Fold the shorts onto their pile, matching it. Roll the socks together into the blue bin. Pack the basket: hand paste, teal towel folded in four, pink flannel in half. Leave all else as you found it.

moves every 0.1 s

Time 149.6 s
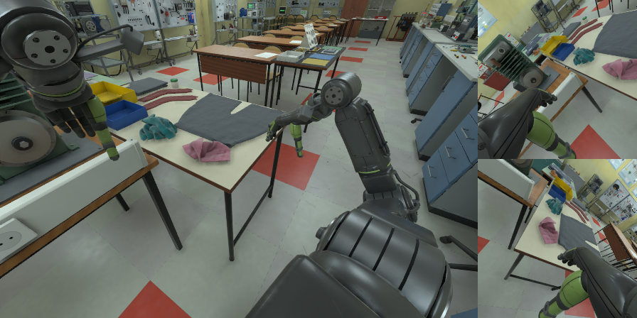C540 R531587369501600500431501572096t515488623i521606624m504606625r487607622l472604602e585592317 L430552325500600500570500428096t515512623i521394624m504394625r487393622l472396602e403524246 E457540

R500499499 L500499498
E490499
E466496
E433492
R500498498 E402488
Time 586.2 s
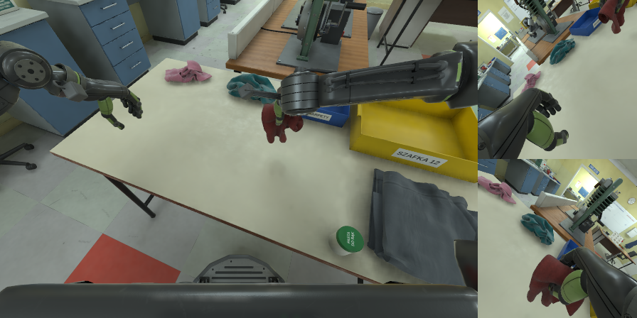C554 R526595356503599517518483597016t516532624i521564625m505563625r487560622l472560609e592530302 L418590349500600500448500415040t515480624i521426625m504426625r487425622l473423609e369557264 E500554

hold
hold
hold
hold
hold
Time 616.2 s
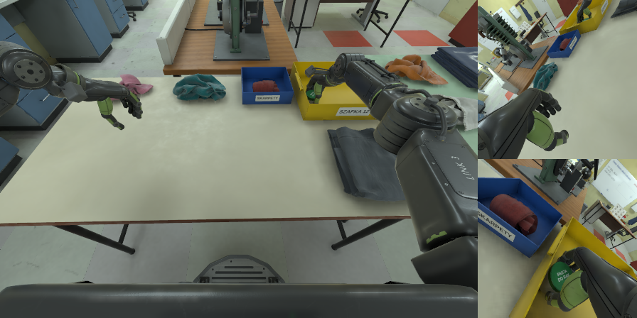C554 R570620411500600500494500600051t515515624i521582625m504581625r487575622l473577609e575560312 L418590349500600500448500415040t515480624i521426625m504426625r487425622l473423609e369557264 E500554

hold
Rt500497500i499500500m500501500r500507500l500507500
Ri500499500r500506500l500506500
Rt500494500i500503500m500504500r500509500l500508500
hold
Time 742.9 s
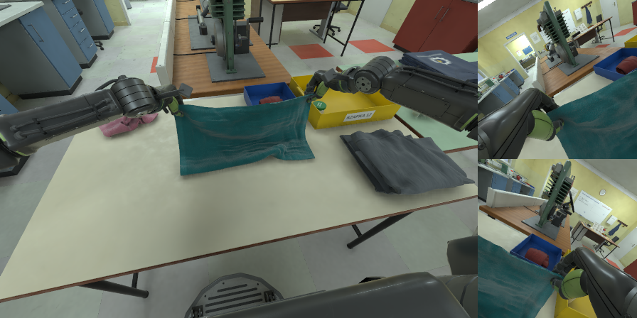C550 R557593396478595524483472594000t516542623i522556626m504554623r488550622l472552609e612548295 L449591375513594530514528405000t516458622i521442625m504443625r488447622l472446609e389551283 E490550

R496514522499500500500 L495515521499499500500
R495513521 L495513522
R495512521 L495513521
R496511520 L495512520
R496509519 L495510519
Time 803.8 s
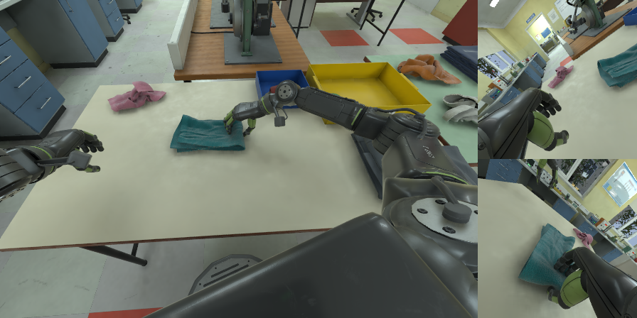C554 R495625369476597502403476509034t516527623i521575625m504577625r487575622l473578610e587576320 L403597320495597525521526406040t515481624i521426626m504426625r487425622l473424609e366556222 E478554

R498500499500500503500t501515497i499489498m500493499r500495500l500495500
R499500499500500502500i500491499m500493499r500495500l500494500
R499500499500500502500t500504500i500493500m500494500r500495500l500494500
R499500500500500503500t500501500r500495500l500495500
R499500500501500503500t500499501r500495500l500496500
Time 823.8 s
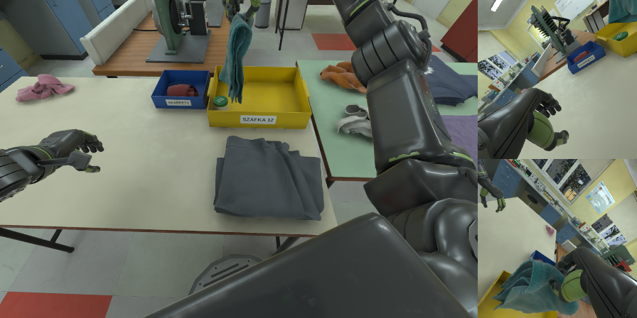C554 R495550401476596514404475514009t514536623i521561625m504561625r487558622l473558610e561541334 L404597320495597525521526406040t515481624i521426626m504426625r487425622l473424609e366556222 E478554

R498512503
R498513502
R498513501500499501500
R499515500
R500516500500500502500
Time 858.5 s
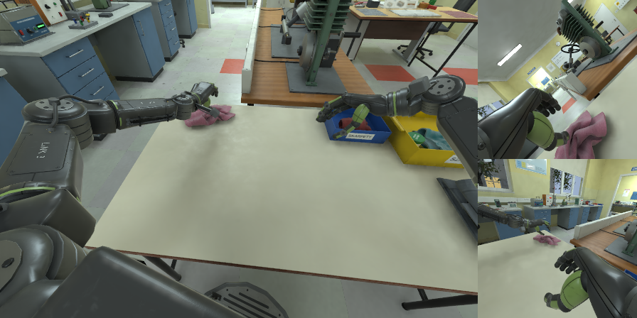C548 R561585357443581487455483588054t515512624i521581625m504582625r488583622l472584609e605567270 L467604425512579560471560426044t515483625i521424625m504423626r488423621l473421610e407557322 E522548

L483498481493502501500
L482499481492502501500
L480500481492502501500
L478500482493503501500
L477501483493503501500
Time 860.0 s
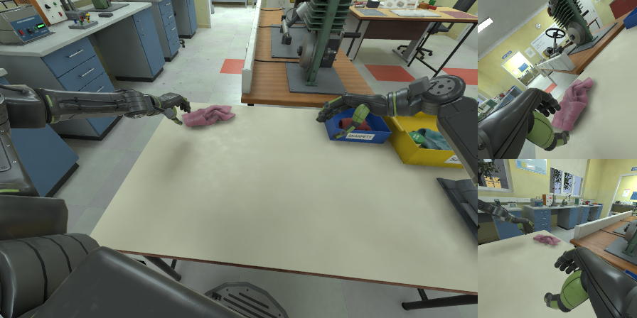C548 R561585357443581487455483588054t515512624i521581625m504582625r488583622l472584609e605567270 L440609405514593534463537415044t515483625i521424625m504423626r488423621l473421610e391541308 E522548

L503500505498498501500
L506501510496497501500
L508502512495496502500
L508504513494495502500
L507506512494495502500
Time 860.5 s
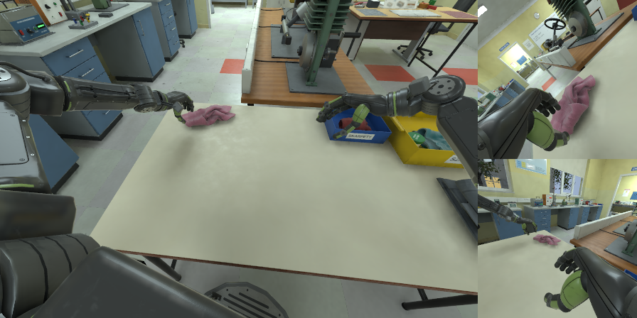C548 R561586357443581487455483588054t515512624i521581625m504582625r488583622l472584609e605567270 L443611410510596528468530410046t515483625i521423625m504423626r488423621l473421610e400537315 E522548

L506507511494495502500e520503515
L504507509494495503500e517505512
L503508506494495502500e516505511
L503509504496496501500e512508509
L502511502497498501500e508510506
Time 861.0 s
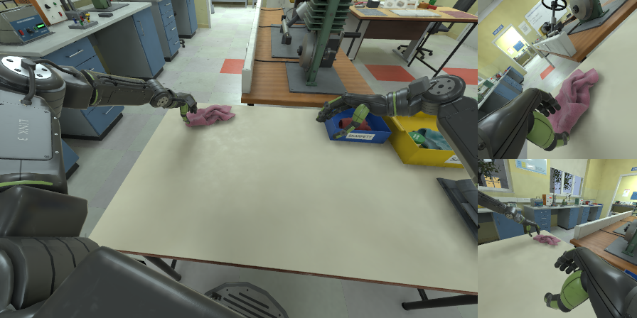C548 R561585357443581487455483588054t515512624i521581625m504582625r488583622l472584609e605567270 L445616415505598518475518405046t515483625i521423625m504423626r488423621l473421610e408539321 E522548

L500512501497498501500e505512504
L500512501498498501500e504514504
L500512500499498501500e503515504
L500511499499499501500
L500506499
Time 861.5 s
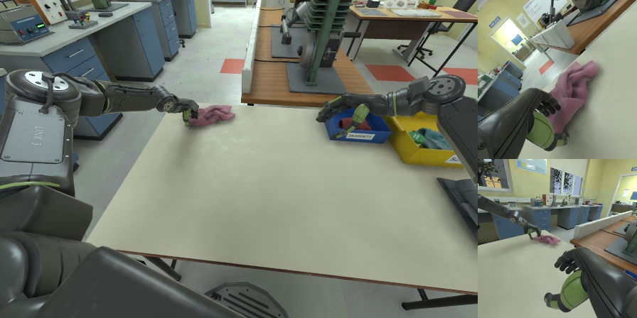C548 R561585357443581487455483588054t515512624i521581625m504582625r488583622l472584609e605567270 L445623416503599514477514404046t515483625i521423625m504423626r488423621l473421610e410546323 E522548

hold
L501498498
hold
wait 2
L501499499
L501500499
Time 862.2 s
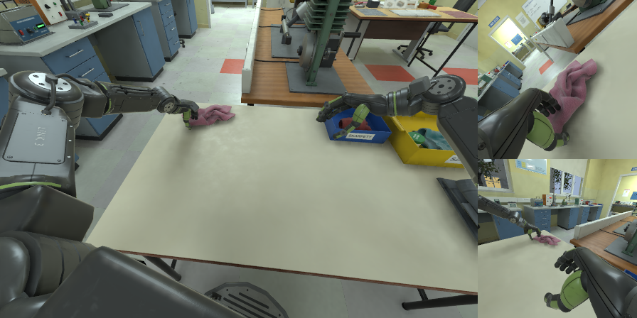C548 R561585357443581487455483588054t515512624i521581625m504582625r488583622l472584609e605567270 L445624416503599513477514404046t515483625i521423625m504423626r488423621l473421610e410546323 E522548

hold
hold
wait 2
L500499498499500500500
L500500498e500506501
L500501499499500500500e499509500
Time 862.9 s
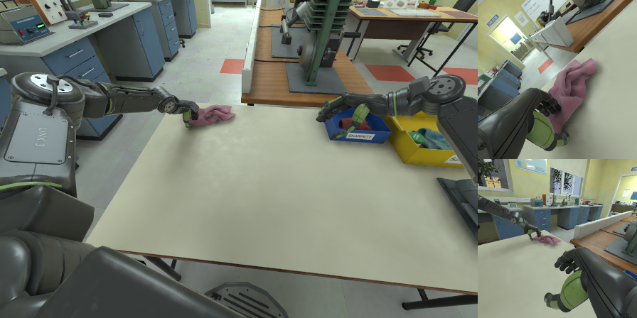C548 R561585357443581487455483588054t515512624i521581625m504582625r488583622l472584609e605567270 L445625416503599512477513403046t515483625i521423625m504423626r488423621l473421610e410547323 E522548

L500501499e500508501
L500501498499499501500e501506501
L500502498e501506501
L500503498499500500500e500507500
R500499499 L500498499500500500500e501500500
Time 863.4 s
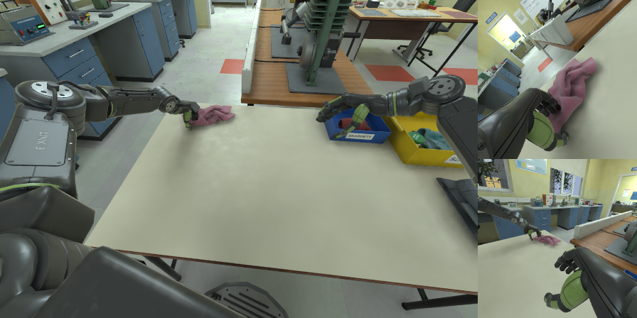C548 R561585357443581487455483588054t515512624i521581625m504582625r488583622l472584609e604567270 L445625416503599511478511403045t515483625i521423625m504423626r488423621l473421610e409551323 E522548

Le502498501
hold
L501499498
Li501500500
hold
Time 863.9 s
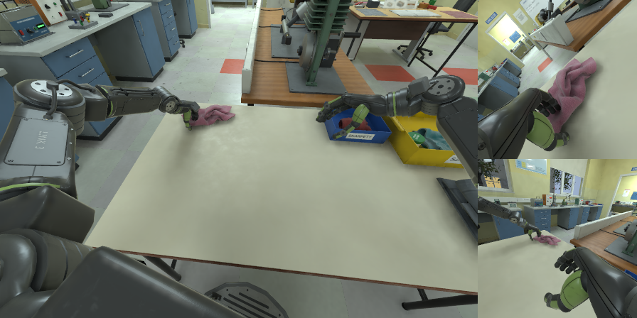C548 R561585357443581487455483588054t515512624i521581625m504582625r488583622l472584609e605567270 L445625416503599511478511403046t515483625i521423625m504423626r488423621l473421610e409550323 E522548

Lt500501499
L501500499498501500500
L501501499497501501500t500498500i500501500m500501500r500506500l500506500
Lt501492500i499504500m500502500
L501500499500500500500t501487498i499506499m500504499
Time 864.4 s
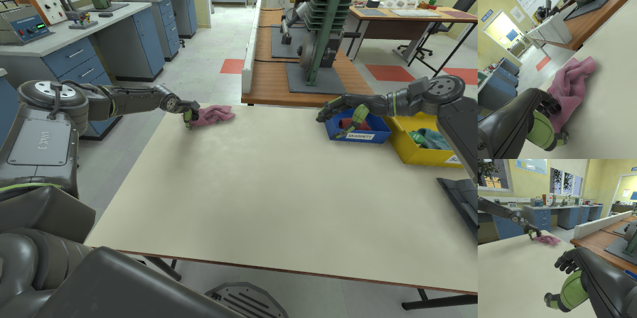C548 R561586357443581487455483588054t515512624i521581625m504582625r488583622l472584609e605567270 L445625416502600508477509403041t515480624i521424625m504424625r488428621l473426610e410550324 E522548

Lt501482497i499509499m500505499r500502500e499507500
L500500499501500500500t500488498m500505499r500503500l500503500
L500500499502500500500t499505502i500499501m500499501r500502500l500502500
Lt500502501i500502500m500501500r500504500l500504500
L500499498501500500500t501494499i500505500m500504500r500503500l500504500
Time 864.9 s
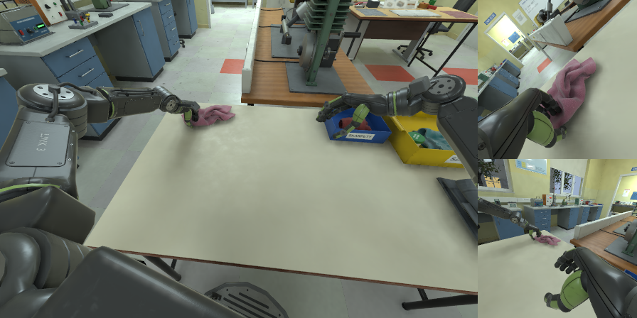C548 R561585357443581487455483588054t515512624i521581625m504582625r488583622l472584609e605567270 L445625417503599511477511403028t515472624i521430625m504428625r488432621l473429610e409551323 E522548

L500499499501500500500t501485496i500508499m500506499r500503500
L500500499502500500500t501486496i500508498m500506499r500502500
L501500499502500499500t501490497i500508498m500505499r500503500l500503500
L501499499502500499500t500496499i500505499r500504500l500503500
L501499499502500500500t500497500i500505500m500503500l500503500
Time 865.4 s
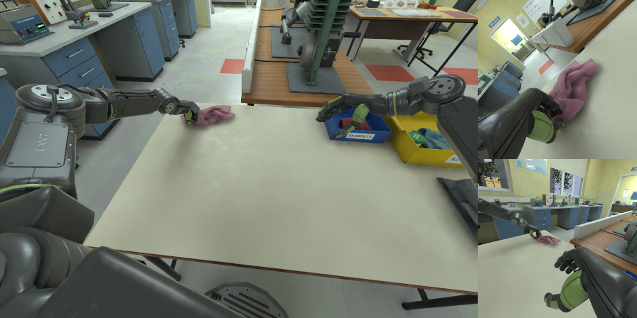C548 R561585357443581487455483588054t515512624i521581625m504582625r488583622l472584609e605567270 L445625417504599514477515404006t516458620i521438624m504435624r488436621l473434610e409552323 E522548

L501499499502500500500t500496499m500503500r500503500l500503500
L501499499503500499500t500495499i500505499m500503500r500502500
L500499498503500499500t500494498i500506498m500504499r500503500l500503500
L500499498503500499500t500493498
L501499499504500499500m500504499r500502500l500502500
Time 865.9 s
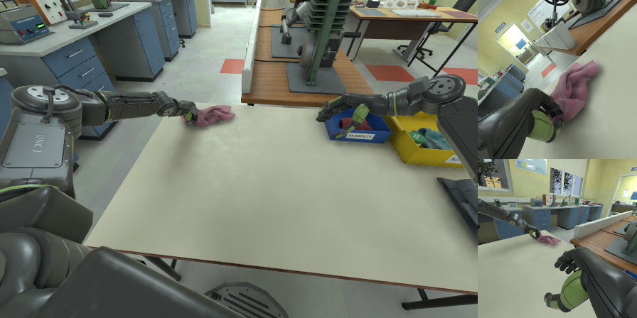C548 R561585357443581487455483588054t515512624i521581625m504582625r488583622l472584609e605567270 L445625417505598520477520405004t516457621i521439624m504437624r488440621l473438610e407552322 E522548

L501499499504500499500i500506498
L501499498505500499500t500493497i500507498r500501500l500501500
L501499498505500499500m501504499l500501500
Lr500501500
hold
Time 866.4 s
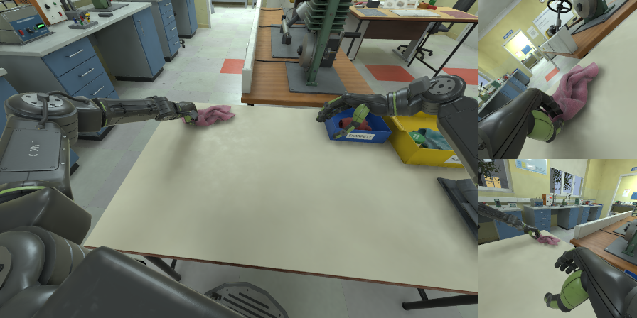C548 R561585357443581487455483588054t515512624i521581625m504582625r488583622l472584609e605567270 L445625417507596526478527406004t517457621i521439624m504438625r488442621l473440610e405554320 E522548

L501498499t500492497
Ll500501500
Li499508498m500504498
hold
hold
Lm500504499r500501500
hold
hold
Lm500505498
Lt500491497
hold
Ll500501500
Li500509497r500501500
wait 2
R501499498499502502500 L502492497
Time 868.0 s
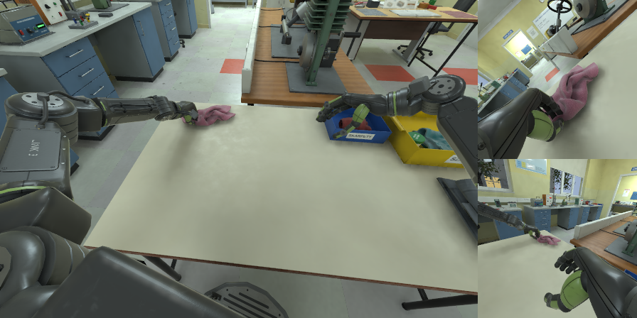C548 R561585357442581487456483588054t515512624i521581625m504582625r488583622l472584609e605567270 L445625417506596526478527406003t517457621i521439625m504439625r488444621l473441610e405554320 E522548

R501499497497504504500 L505483495501500500500
R501499495496505505500 L508476493
R501498495496505505500t500498500i500502500m500501500r500501500l500502500 L508475492t500491496
R501498496496505505500 L509474492501500500500
R501498496497505506500 L509475491502500500500
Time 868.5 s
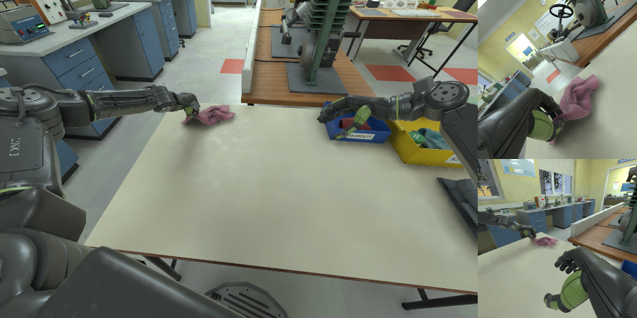C548 R561585356434574487466486593057t515511624i521583626m504583625r488583622l472586609e607569267 L449613414507596528478528407003t517457621i521439625m504439625r488444621l473441610e401550318 E522548

R501499496497505506500r500501500 L510475489503501499500
R501499496498505505500 L512474487503501499500
R501498496498504505500 L513474486504501499500
R502498496498504506500 L514475485504502499500
R501499496498505506500 L515475484504502499500e494492494
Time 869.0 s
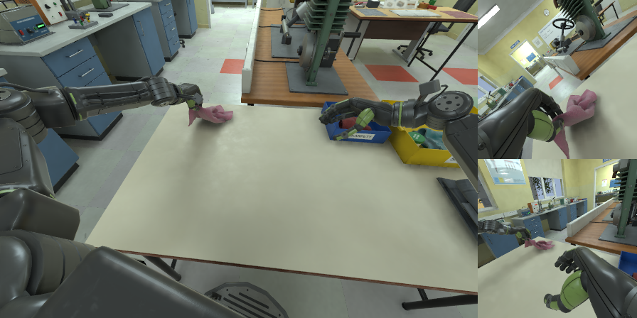C548 R561584354426566490475487596057t515511624i521583625m504583625r488584622l472586609e609572263 L456600408509594534476535409003t517457621i521439625m504439625r488444621l473441610e396548313 E522548

R500499496498505506500 L516475483504502499500e495493495
R501499496498505506500 L516474482504502499500
R501498496498505506500 L516475482504501498500t500491497
R501498496497505506500 L517475481504501498500
R501498496497505506500 L518475480504502499500
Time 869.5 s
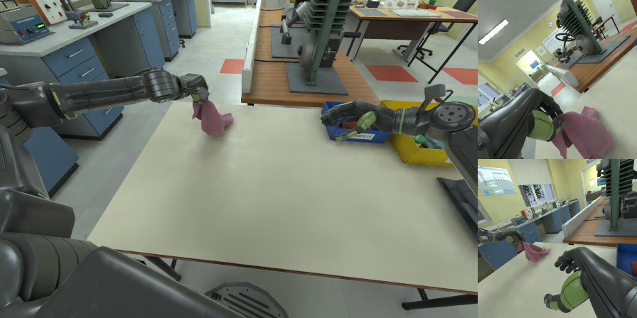C548 R561584353418557494486490599057t515511624i521583625m504583625r488584622l472586609e612575259 L465587399512591541475542413003t517456621i521439625m504439625r488444621l473441610e393546310 E522548

R501498496498505506500 L519474480505502499500
R500499496498505506500t500499500i500501500m500501500r500501500l500501500 L518474481504502499500
R501499496498505506500 L517473481504502499500
R501498496498505507500 L517473481505502498500
R500498495498504506500t500499500 L517474482505502498500e501493500
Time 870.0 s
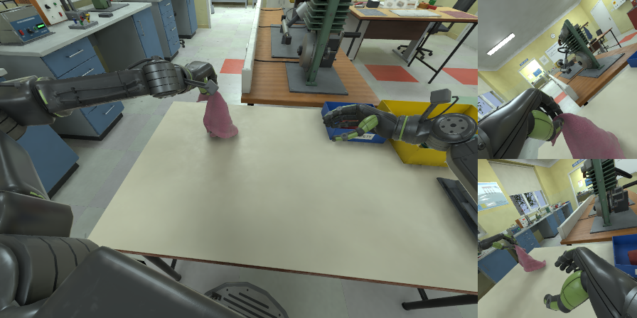C548 R561583352412547501497493600059t515510624i521584625m504584625r488585622l472587609e613578254 L474573389516586548473551418002t517456621i521439625m504439625r488444621l473441610e392544309 E522548

R500498496499504505500 L517474482506503497500e500491499
R500498496500505505500 L517473482506504497500e501495500
R500498495499505505500 L516474482506504497500e499496499
R500498495499504505500 L515474482507505497500
R500498496500504505500 L516474483507505497500
